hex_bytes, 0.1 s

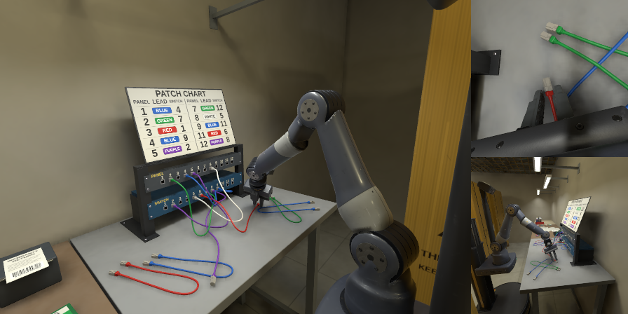R 85 430 965, 5 85 52, 90 19 -40, 20. Base. Camera 1298, -1 22 97, 100 3 0

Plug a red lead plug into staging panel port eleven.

800800800800800800D2E800800800
